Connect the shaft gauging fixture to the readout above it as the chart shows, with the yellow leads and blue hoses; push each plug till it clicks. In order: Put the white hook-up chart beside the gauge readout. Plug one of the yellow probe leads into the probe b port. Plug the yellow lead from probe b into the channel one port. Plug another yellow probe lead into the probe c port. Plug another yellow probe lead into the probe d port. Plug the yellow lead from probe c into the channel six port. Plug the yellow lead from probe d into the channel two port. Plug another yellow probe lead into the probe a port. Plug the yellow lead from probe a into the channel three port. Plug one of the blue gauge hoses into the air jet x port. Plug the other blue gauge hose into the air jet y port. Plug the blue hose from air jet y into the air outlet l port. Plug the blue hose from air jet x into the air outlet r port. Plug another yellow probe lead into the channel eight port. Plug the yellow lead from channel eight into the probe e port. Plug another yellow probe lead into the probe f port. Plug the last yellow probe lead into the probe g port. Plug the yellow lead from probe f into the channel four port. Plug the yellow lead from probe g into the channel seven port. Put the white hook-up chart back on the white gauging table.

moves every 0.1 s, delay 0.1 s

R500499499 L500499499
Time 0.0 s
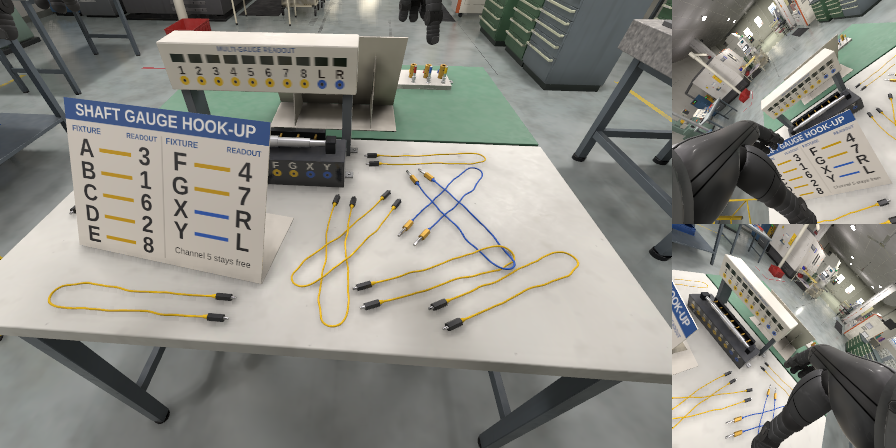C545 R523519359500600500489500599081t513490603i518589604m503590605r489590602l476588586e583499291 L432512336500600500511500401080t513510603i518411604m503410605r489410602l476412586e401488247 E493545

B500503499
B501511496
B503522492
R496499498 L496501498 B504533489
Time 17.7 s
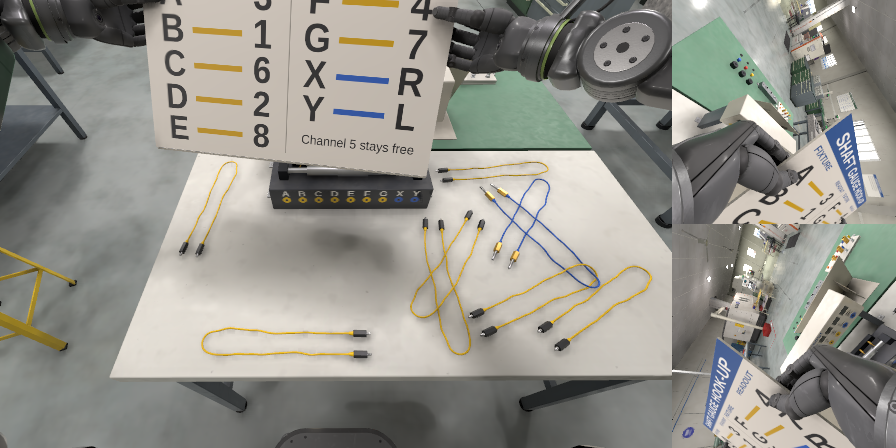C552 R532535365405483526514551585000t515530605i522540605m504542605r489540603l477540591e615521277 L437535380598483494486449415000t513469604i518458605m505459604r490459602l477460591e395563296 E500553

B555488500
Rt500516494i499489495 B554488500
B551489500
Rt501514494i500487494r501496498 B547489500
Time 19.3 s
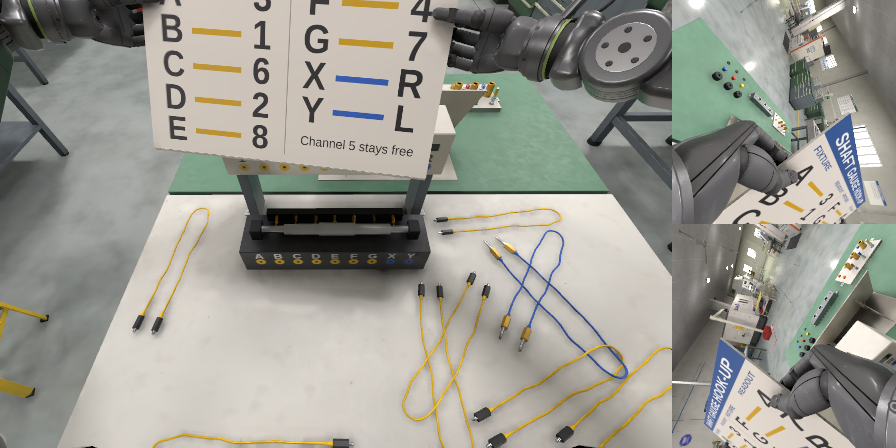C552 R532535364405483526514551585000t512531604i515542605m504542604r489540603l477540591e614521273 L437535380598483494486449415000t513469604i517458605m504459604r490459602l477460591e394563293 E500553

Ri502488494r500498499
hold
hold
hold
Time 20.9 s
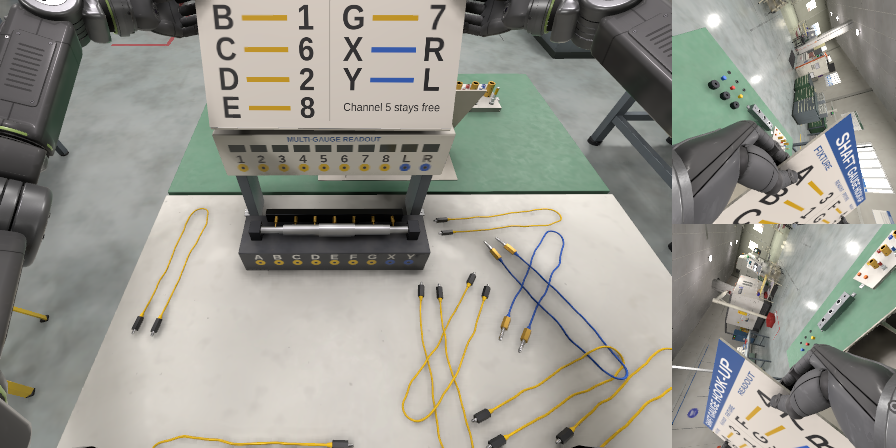C552 R546541399402483510500551586000t512531604i515541605m504542604r489540603l477540591e595551300 L449541400598483508499449414000t513469604i517458605m504459604r490459602l477460591e408562303 E500553

R501513500500500500500e492509504
hold
hold
hold
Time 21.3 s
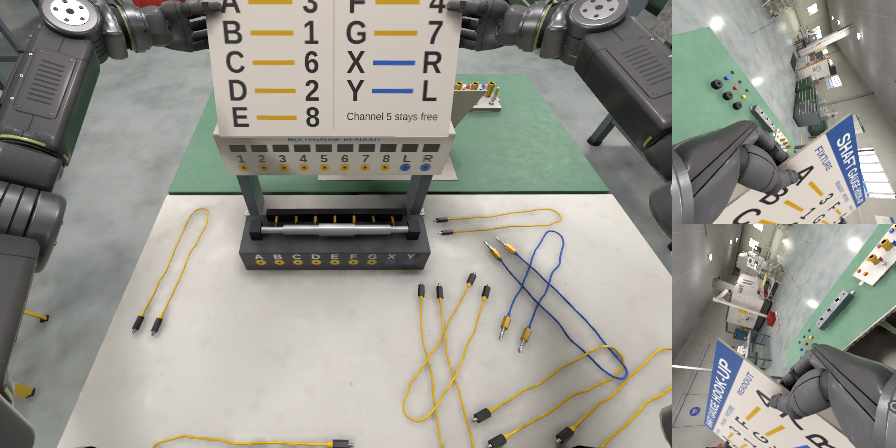C552 R546545401402483510500550586000t513530605i515541604m504542604r489540602l477540591e595554301 L450545401598483510499449414000t513469605i517458605m504459604r490459602l477460591e409564304 E500553

hold
hold
Ri502491496r501499500
hold
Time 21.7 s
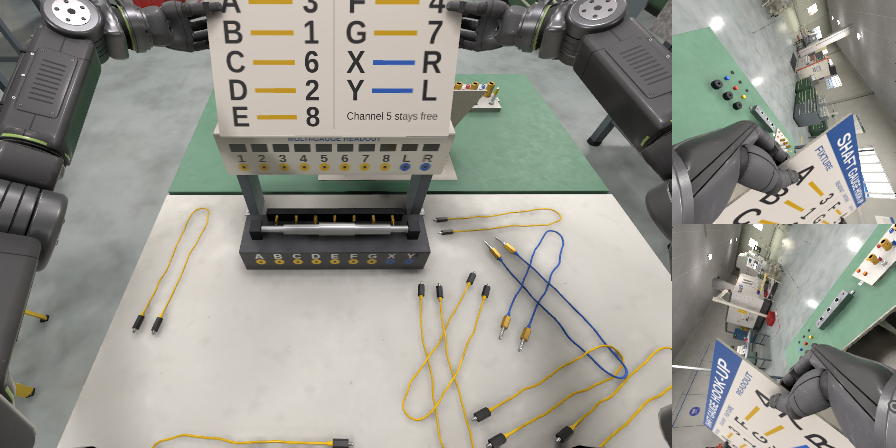C552 R546546401402483510500551586000t514530605i515540604m504541604r489540602l477540591e594554301 L450545402598483510499449414000t514469605i517458605m504459604r490459602l477460591e409564304 E500553

hold
Rt500509497i498495498m500499500 Lt500492498i500503499m500503498
Rt499500500i497499500m500501500r499500500 Lt500499500i500499500m500499500r500499500
R500499499t499499500i497501500r499501500l500501500 Lt500501500l500499500
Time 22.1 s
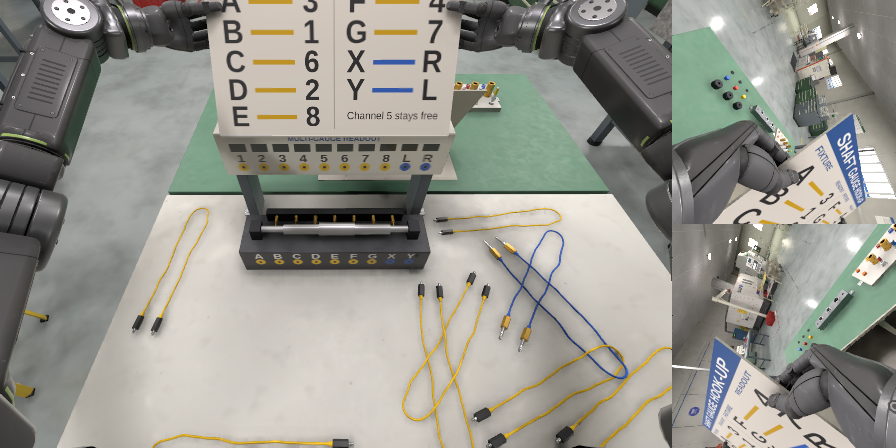C552 R546546401402483510500551586000t515529605i518541605m504541604r490540603l477540591e594553301 L450545402598483510500449414000t514471605i517458605m504459604r490459602l477460591e409564304 E500553

Rt499499500i498502500m500502500r499503500l500502500 Lt500501499i500498500m500498500r500498500l500498500
Rt499499499i499503499m500503500r500503500l500503500 Lt499501499i500497500m500497500r500497500l500497500
Rt499498499i499503499m500504500r500504500l500504500 Lt499502499i500497500m500497500r500496500l500496500
Rt499492499i500512500m500511500r500514501l499513500 L500499498501500500500t499508500i500487501m500490501r500491500l499487501
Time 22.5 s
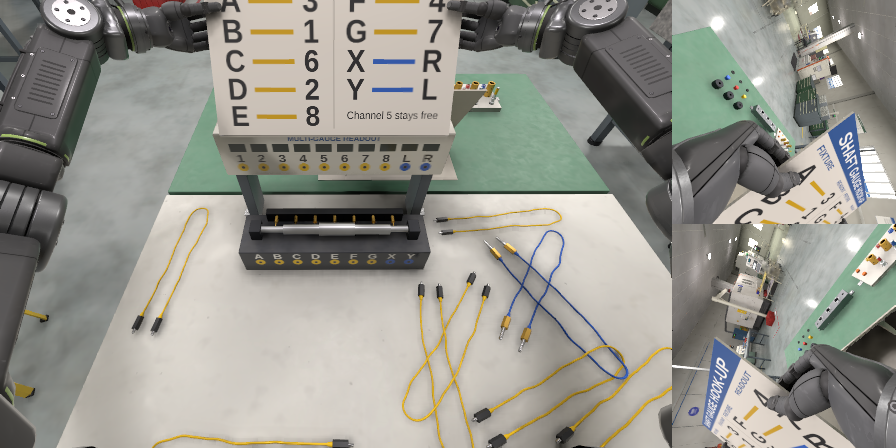C552 R546546401402483510500551586005t514526605i516543604m504544604r489543603l477543591e594553301 L450546401598483510500449414005t514473604i517455605m504456604r490456602l478457591e408564303 E500553

Rt498486499i500515501m500511500r500521501l499517501 Lt499514499i500486500m500488501r500482501l499483501
Rt499484500i501518501m500515501r500521499l499519501 Lt499518499i500484500m500485501r500479500l499479500
Ri501516501m500516501r501514499l500517500 Lt499513500i500485500m500484501l500485500
Rt500494500 Lt500506501r500491499l500490499
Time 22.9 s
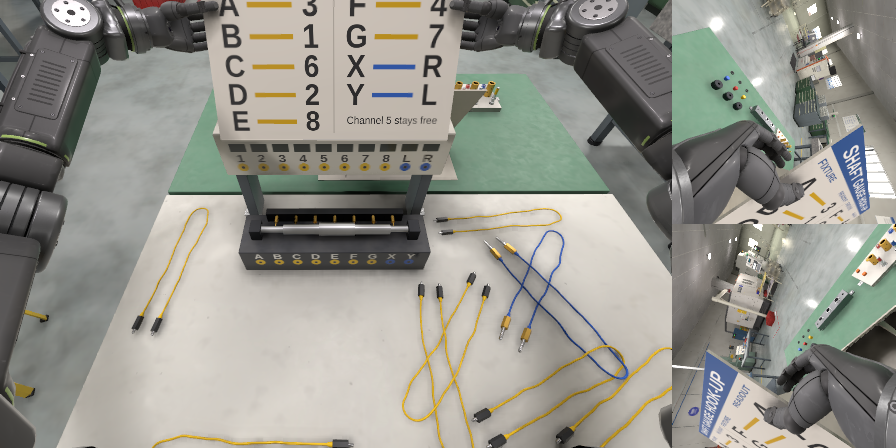C552 R546546401402483510500551586037t513511604i517562605m504560605r489565603l476563592e594553301 L450546401598483509500450414038t513490604i517438605m504440605r490435602l476436592e408564303 E500553

Rt500499500l501507499 Lt500500501l500495500
Rt500501500 Lt500498500m499497500
hold
hold
hold
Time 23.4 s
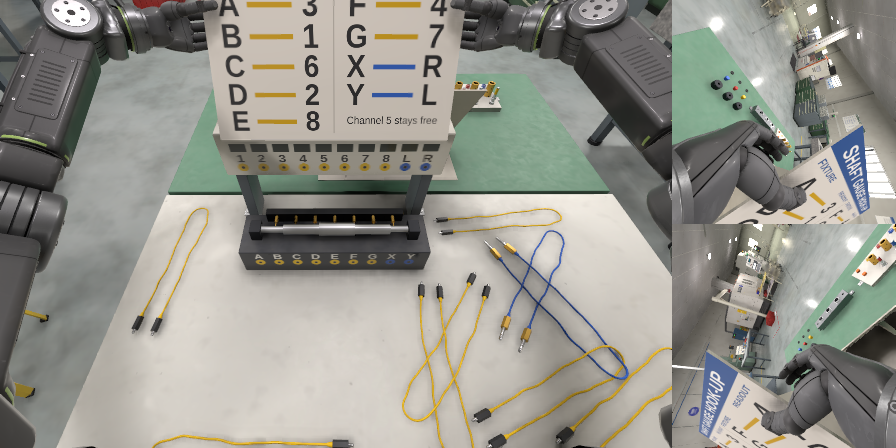C552 R546546401402483510500551586044t513511604i517567606m504567605r490567603l477570591e594553301 L450546401598483509500449414044t513489604i517432606m503433605r490432602l476430592e408564303 E500553

L500498498
R500498498
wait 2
R505499497 L495499497
R514501495 L485501495
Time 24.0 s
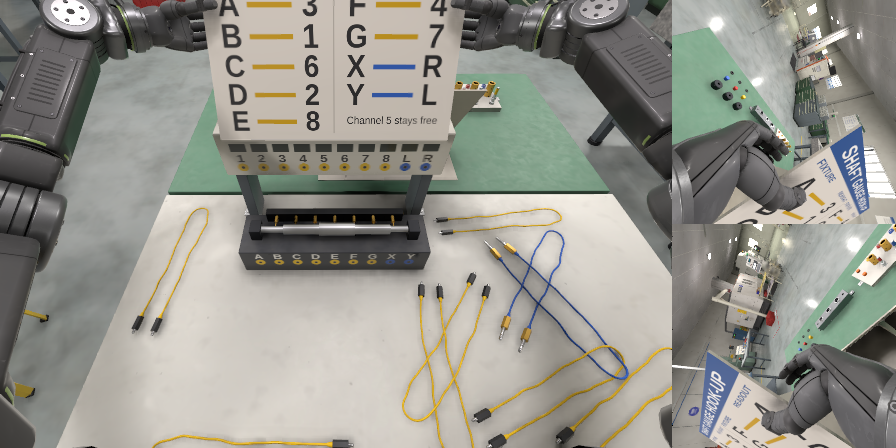C552 R546546401402483510500551586044t513511604i517567606m504567605r490567603l477570591e594553301 L450546401598483509500449414044t513489604i517432606m503433605r490432602l476430592e408564303 E500553

R525503490 L474503490
R534505483 L465505483
R537506475 L463506474
R535505466 L465505466
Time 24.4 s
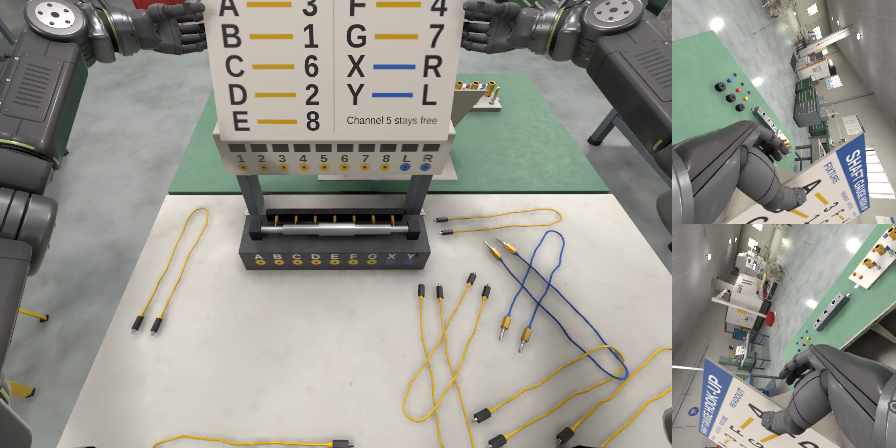C552 R554547398402483510500551586044t513511604i517567606m504567605r490567603l477570591e600555296 L442547398598483510500449414044t513489604i517432606m503432605r490432602l476430592e403565299 E500553

R528504461 L473504461500500500500
R519502461 L481502461e470512469
R511501469 L490501468
R505500480 L495500480
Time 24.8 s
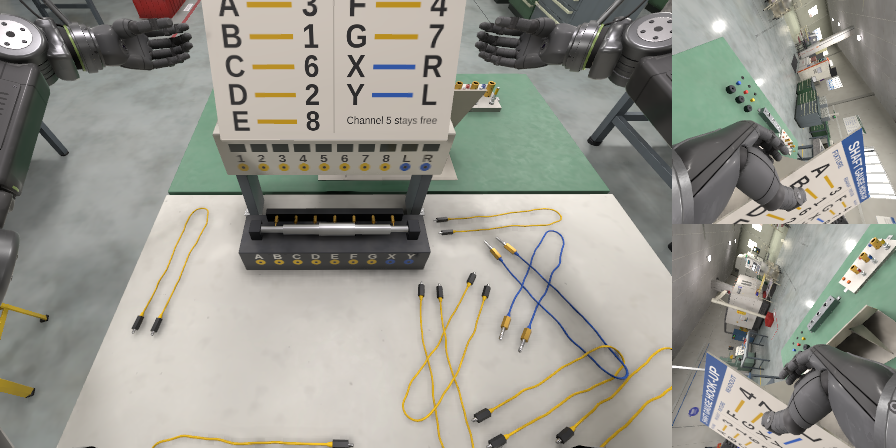C552 R562548387402483511501551586044t513511604i517567606m504567605r490567603l477570591e610557286 L433548388598483510500449414044t513489604i517432606m503432605r490432602l477430592e393570290 E500553

hold
hold
hold
hold
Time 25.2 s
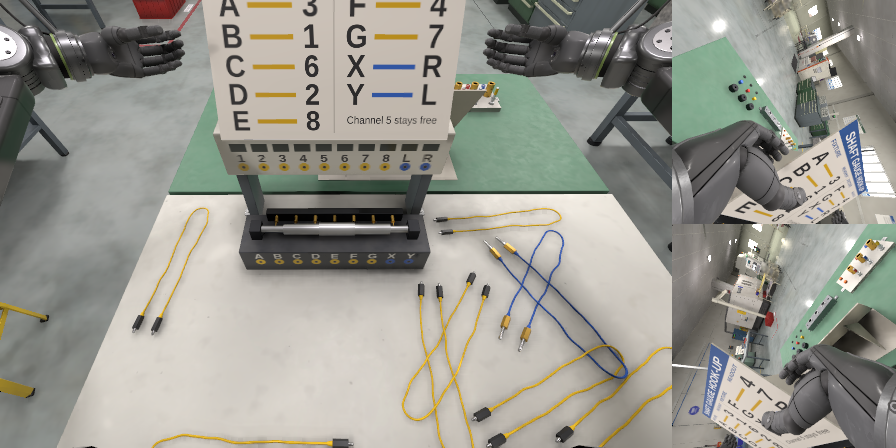C552 R563548384402483510500551586044t513511604i517567606m504567605r490567603l477570591e611557284 L433548385598483510500449414044t513489604i517432606m503432605r490432602l477430592e392570288 E500553

hold
hold
hold
hold
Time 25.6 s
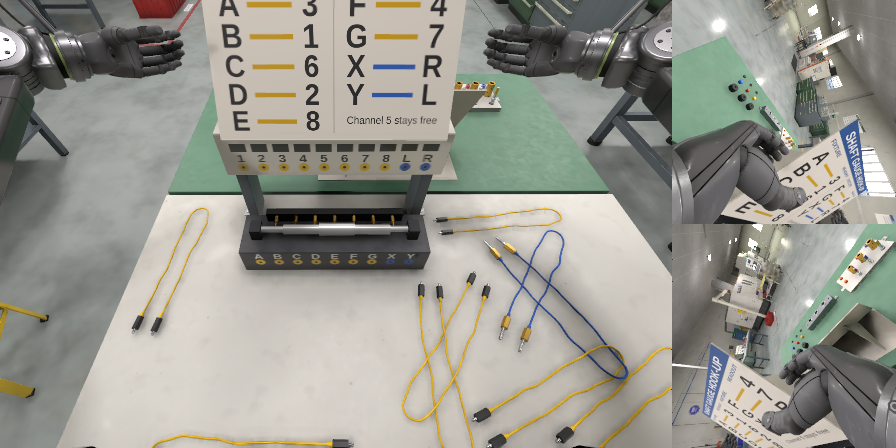C552 R563548384402483510500551586044t513511604i517567606m504567605r490567603l477570591e611557284 L433548385598483510500449414044t513489604i517432606m503432605r490432602l477430592e392570288 E500553

L500500499t500502500i500497500m500504499r500501500
Lt500508501i499490501m501515491r500511497l501506500
Lt500516500i497484499m501526476r500526483l503522494
Lt500518499i496484498m502526464r501533464l506534478
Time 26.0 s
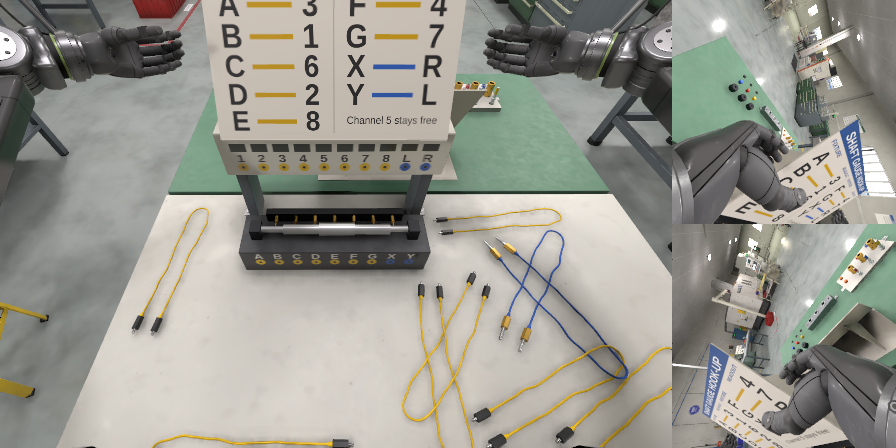C552 R563548384402483510500551586044t513511604i517567606m504567605r490567603l477570591e611557284 L433548385598483510500449414047t513494605i517426607m504442600r490438600l477434592e392570288 E500553

Lt500514498i497488497m501515469r502523461l504530461
Lm500506482l503515467
Lm501501493
Lm500501496
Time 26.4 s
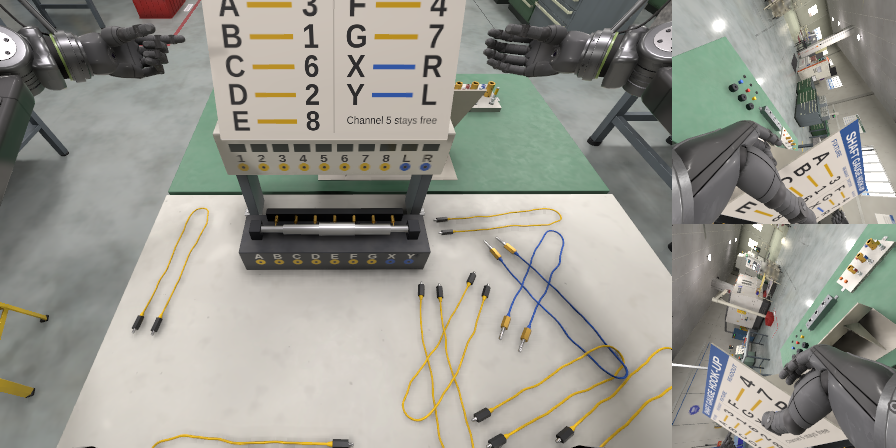C552 R563548384402483510500551586044t513511604i517567606m504567605r490567603l477570591e611557284 L433548385598483510500449414060t513510603i513411604m505463566r492467560l482468555e392570288 E500553

Lr500500498l501500498
Lr500500498
Rt500499500i500503500m500497499r500500499 Ll500500498
Rt500492501i499510501m500484492r500489496l500495500 Lr500500498
Rt500485500i497516500m501472475r501475484l502479496
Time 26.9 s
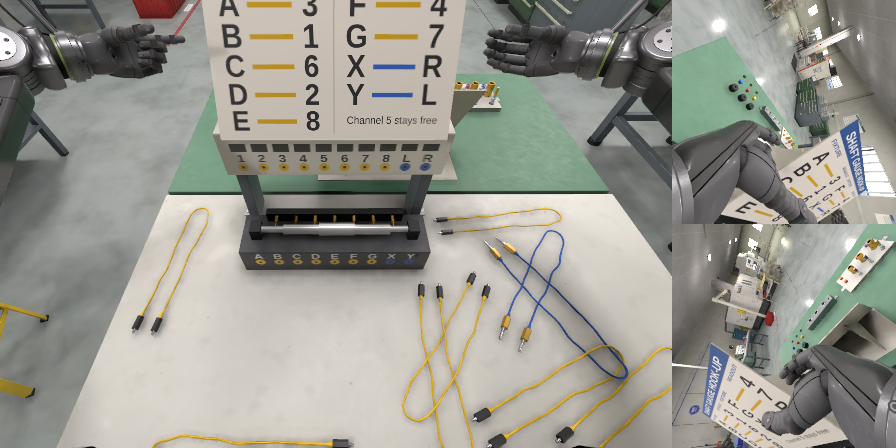C552 R563548384402483510500551586045t513509605i517571606m504563603r490565601l477569591e611557284 L433548385598483510500449414061t513511603i513411604m505464562r492467557l482468551e392570288 E500553

Rt500481499i496517498m501474467r502467465l505464479 Ll500500499
Rt500486498i497512497m502485468r502478460l505468463
Rm501495483r501491470l503483466
Lr500499500
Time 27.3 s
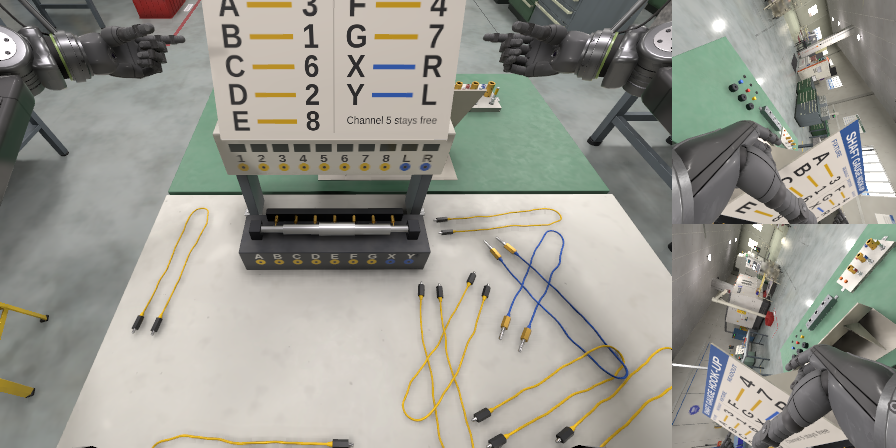C552 R563548384402483510500551586059t513491604i513588604m505537567r492534561l482531559e611557284 L433548385598483510500449414061t513511603i513411604m505464562r492467556l482468550e392570288 E500553

Rm500500496l500502493
Rr500500498l500501497
Rl500501497
hold
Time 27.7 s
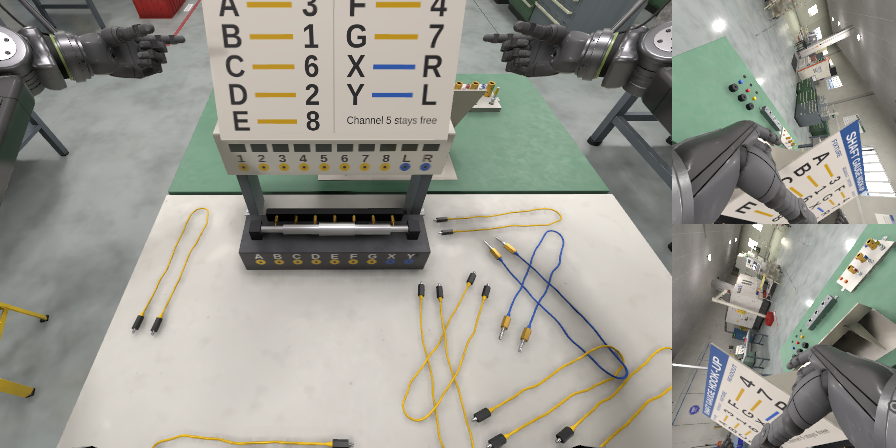C552 R563548384402483510500551586060t513490603i513589603m505537563r492534556l482533550e611557284 L433548385598483510500449414061t513511603i513411604m505464562r492466556l482468550e392570288 E500553

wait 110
R495488498501499499500t500503501i500496501 L498497495497500501500t500499500i499503501
R488478498502497498500t500509500i499489498 L496495491493499502500t500494501i499511497
R472475494504492494500t500513495i500482489 L492497485487498504500t500490499i500518489
R456480489507487491500t500514489i500485487 L489501480482497506500t500488494i500515487
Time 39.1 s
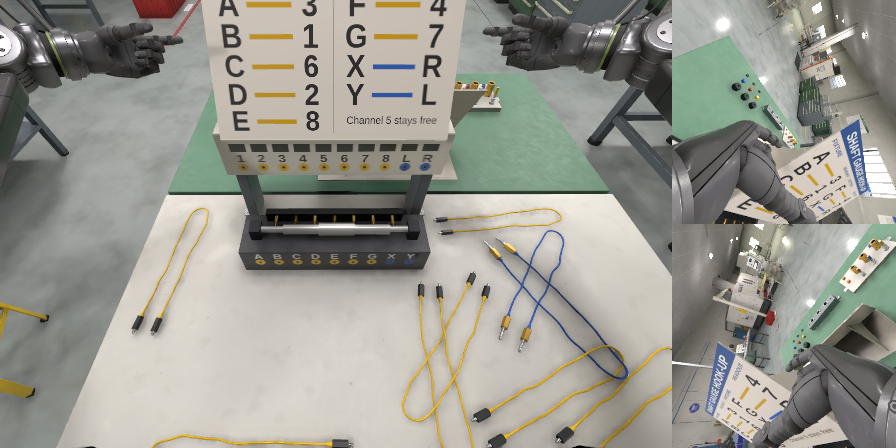C552 R560544384401485507499549587046t513498604i513577602m505537563r492534556l482533550e610555286 L432548383598485512501444417049t513505604i512423601m505464562r492466556l482468550e389569286 E500553

R444490484509483488500t500512487i501489490 L485507475478497507500t500487488i501511490
R440498481510481487500t500511491i500497496 L482511471476497508500t500489488i500503496
R440506479511480486500t500505495i500497499 L481515468475497507500t500489491i500504499
R441510477511480487500t500503499i500497500 L480518465475497507500t500496496i500503500
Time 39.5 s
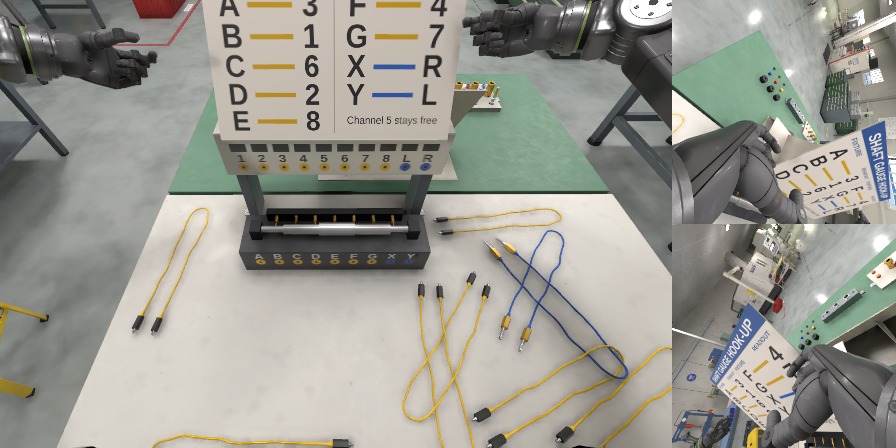C552 R543543379401499487488542590027t513512591i513567591m505537563r492534556l482533550e606554291 L427551375598496517509426433029t513490592i513433591m505464562r492466556l482468550e383564280 E500553

R443513474512479487500i500499500 L478521461475497507500t500497499
R445515472512479488500t500504499i500497499m500500499r500500499l500500499 L476525457475497507500t500498500i500501500e480482470
R447516470512479488500t500502500i500499500m500500499r501500500l500499500 L473530453475497506500t500494499i500504499m500500499r500500498l500499499e479480464
R449517469512479489500t500502499i500497499r500500499l501500500 L471533450475496505500t500499500i500501500m500499500r500500499
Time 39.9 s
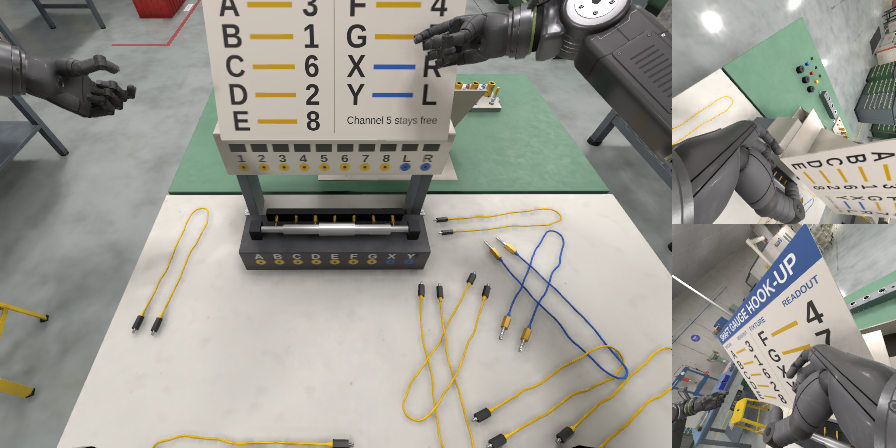C552 R525548370407515466473533590023t513515590i513564591m505537562r492534555l482533550e601555296 L420559363597509521517412456023t513486590i513436591m505464562r492466556l482467550e377558270 E500553

R452518468513479489500t501505499i501494499m500500498r500500498l500500499e481501515 L469537447477496503500t501497500i501505499m500500499r500500499
R454520467513478490500t500499500i500499500m500500501r499500500l500501500e481501514 L468539445479496503500t501501500i500498500m500500501r500500501l500500501
R457521465513478490500t500499501i499502501m500500501r500500501 L468541445482496502500t500501500
R459521464512478491500i499504501l500500501 L469542445485496501500
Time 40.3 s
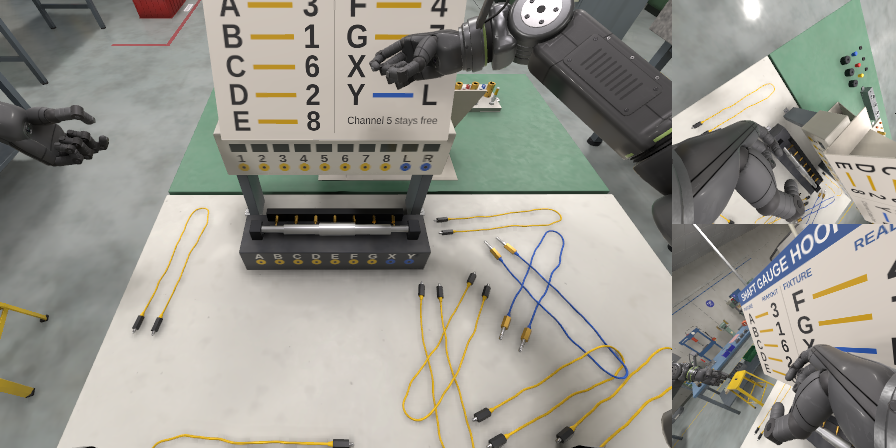C552 R510554360420531449455525586021t513515590i514562591m505537562r491534555l482533550e595556300 L410571347596517523522405479022t514485590i514437591m505464562r492466555l482467550e371553256 E500553

R462522463512478492500t500499500 L470543446488496500500
R464522463512478493500 L470544445491496499500
R467523462512477493500 L470545446494495498500
R469523461512477494500 L470546447496494498500
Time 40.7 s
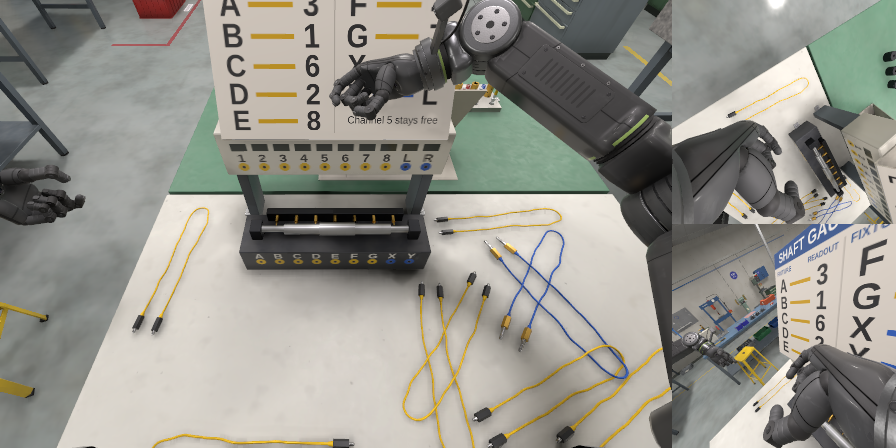C552 R499562348437545437437519576023t513515590i513564591m505537562r492534555l482533550e590558304 L400585331595518526521403490023t513485590i514436591m505464563r492466556l482467550e369543241 E500553

R471524460512477494500 L471546448498494498500
R473524460512477495500 L472546451498493497500
R476524460512476495500 L477540459497493497500
R478524459511476496500e481504508 L483533469495493498500
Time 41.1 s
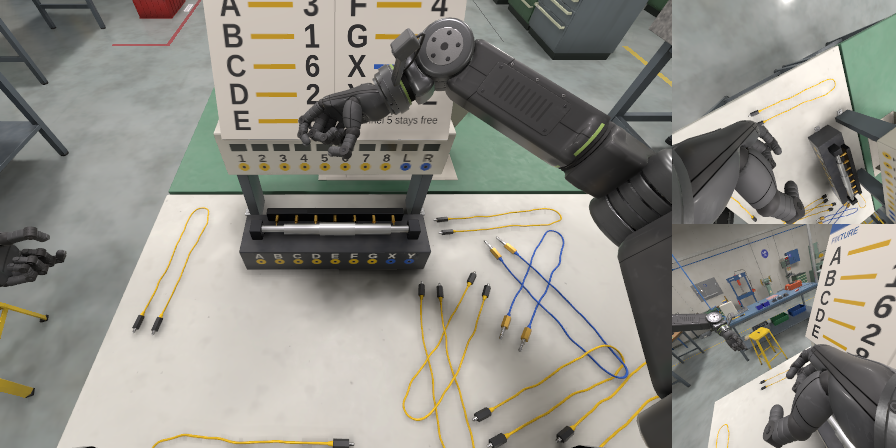C552 R490570336457557430421514560023t513515590i513564591m505537562r492534555l482533550e584560307 L391600317593515533518402494023t513485590i514436591m505464563r492466556l482467550e370536234 E500553

R480524459511476496500 L490521481
R482524459511476497500
R484524459511476498500
R486524459510475498500 L502500498499500500500
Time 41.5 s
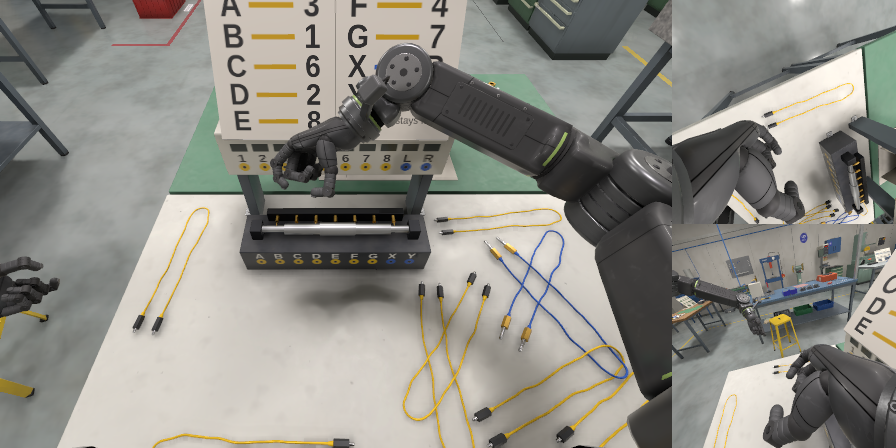C552 R484578323478567429409511539023t513515590i513564591m505537562r492534555l482533550e579562308 L388606312592516536518402498023t513485590i514436591m505464563r492466556l482467550e370536233 E500553

R489525459510475499500e482501506 L502499498
R490525459509475499500e483498506
R492524460509475500500e484495506
R494524460508475500500e484494506
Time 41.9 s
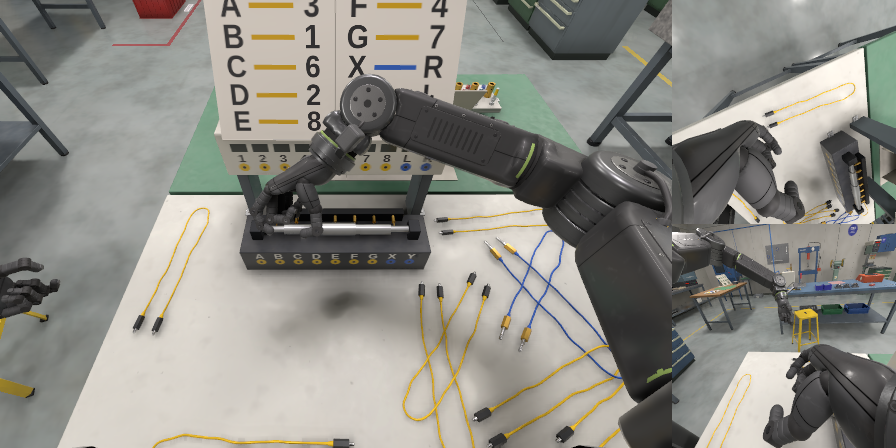C552 R481587311498574433401510514023t513515590i513564591m505537562r492534555l482533550e574563310 L388606312592516536517402499023t513485590i514436591m505464563r492466556l482467550e370536233 E500553

R496524461508475500500e482495506
R497524461508474501500e482499505 L501499499
R499525462508474501500e481498505
R500525462507474502500e482500504
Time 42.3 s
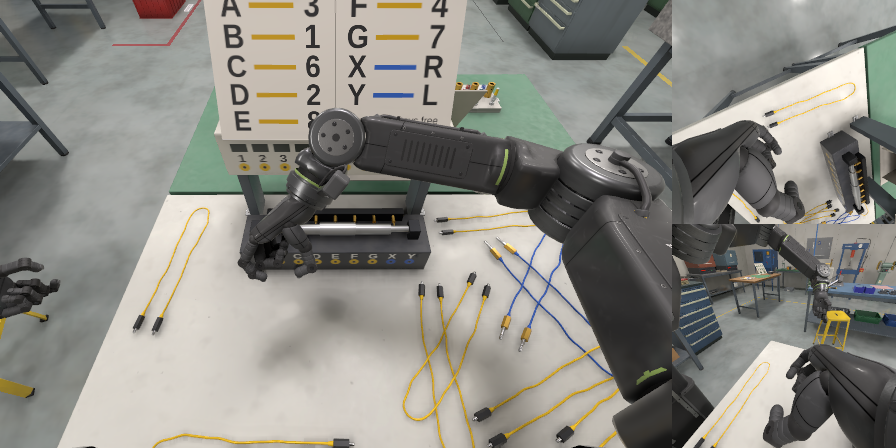C552 R480595299515580441401509487023t513515590i513564591m505537562r492534555l482533550e569562312 L388606312592516536517402499023t513485590i514436591m505464563r492466556l482467550e370536233 E500553

R502525463506474502500e481498504
R504524463505474502500e482496504
R505524464505474502500e481499503
R506525464505474503500e481503502
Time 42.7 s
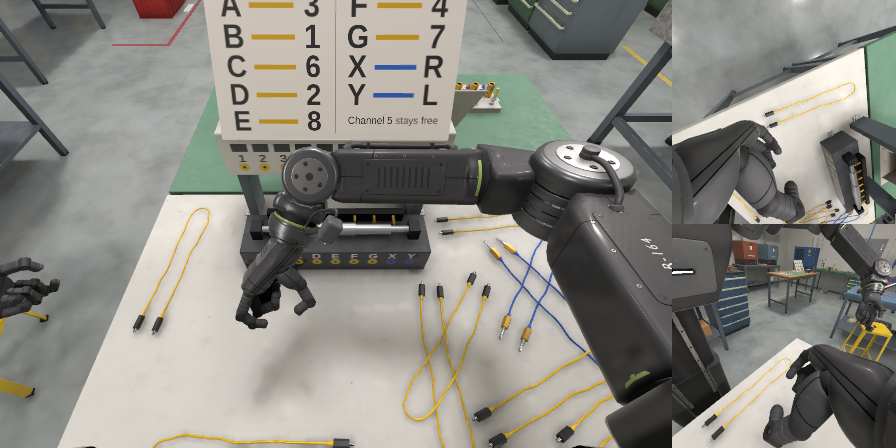C552 R481603288528583453409509460023t513515590i513564591m505537562r492534555l482533550e563561313 L388606312592516536517402499023t513485590i514436591m505464563r492466556l482467550e370536233 E500553

R507526465504474503500e481508501
R509526466503474504500e480506501
R510527467502474504500e480503501
R511527468502474504500e480505500
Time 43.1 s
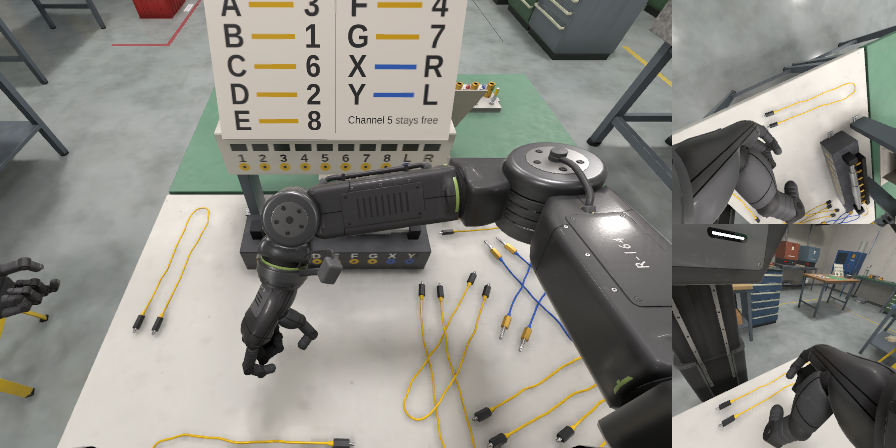C552 R484611278537586465423507436023t513515590i513564591m505537562r492534555l482533550e557562313 L388605312592516536517402499023t513485590i514436591m505464563r492466556l482467550e370536233 E500553

R512529468502474504500e479511498
R512531468501474505500e482515497
R513535469500474505500
R514539470500474505500
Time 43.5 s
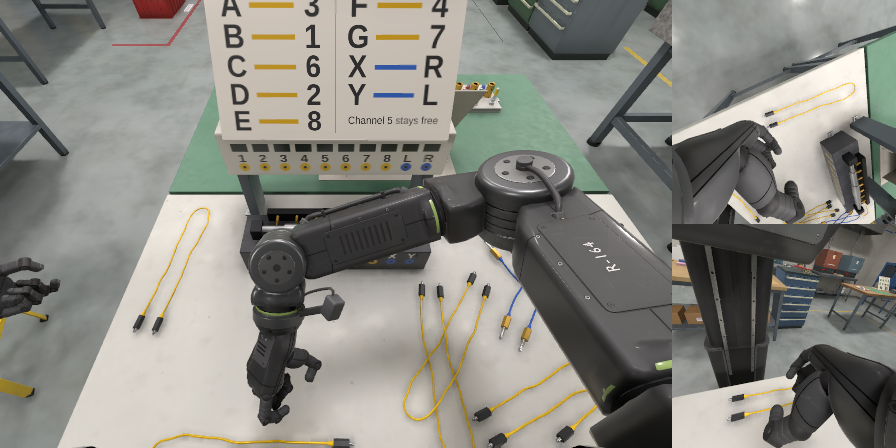C552 R487621269541589478444505417023t513515590i513564591m505537562r492534555l482533550e551566313 L388606312592516536517402499023t513485590i514436591m505464563r492466556l482467550e370536233 E500553

R516547471500474505500
R517554473500476505500
R517561477500480504500
R516564481501484503500e487532485
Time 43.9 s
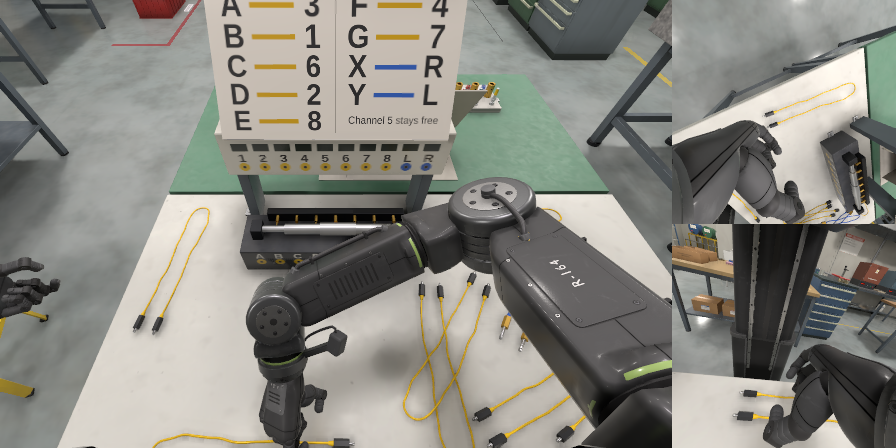C552 R492638261541591488467502406023t513515590i513564591m505537562r492534555l482533550e547576309 L388606312592516536517402499023t513485590i514436591m505464563r492466556l482467550e370536233 E500553

R514559486501489502500
R512549490502492501500
R509532494
hold
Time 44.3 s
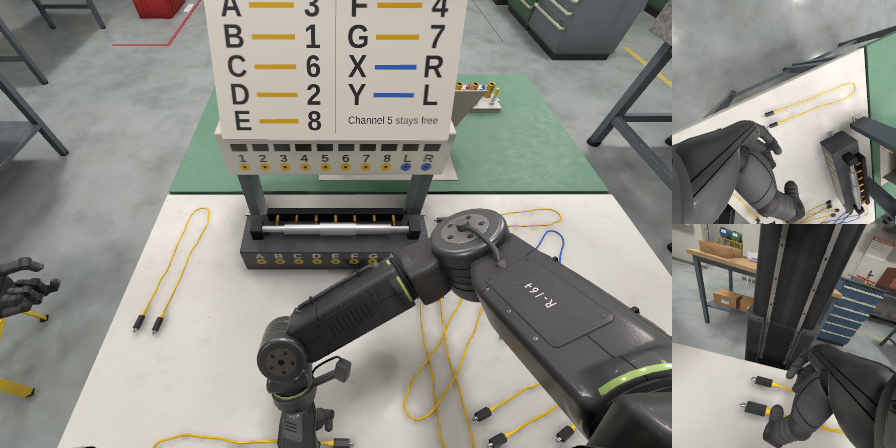C552 R496654258541591493477503403023t513515590i513564591m505537562r492534555l482533550e544584305 L388606312592516536517402499023t513485590i514436591m505464563r492466556l482467550e370536233 E500553

hold
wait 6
L502499499
hold
hold
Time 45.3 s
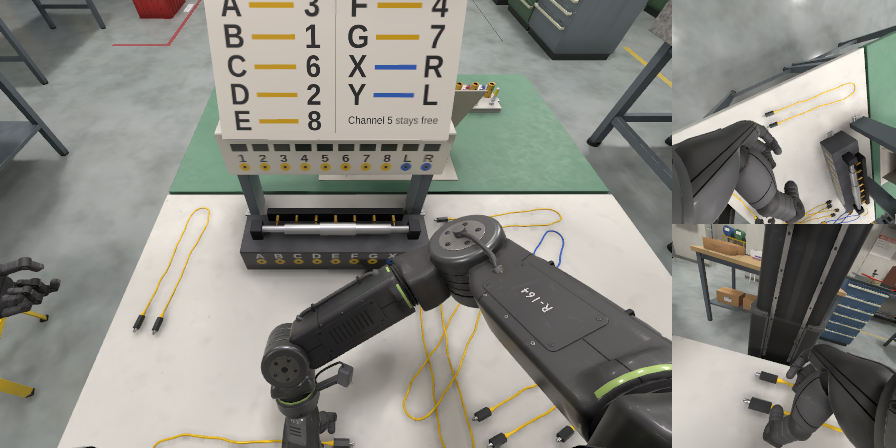C552 R496656258541591494478503403023t513515590i513564591m505537562r492534555l482533550e544585305 L388606312592516536517402499023t513485590i514436591m505464563r492466556l482467550e370536233 E500553

hold
R501503501500498500500t500502500i500497500
R501506502499495500500t501504500i501495500e496508495
R501510502498490500500e495514491
R501512502498487500500i501495500e493519487
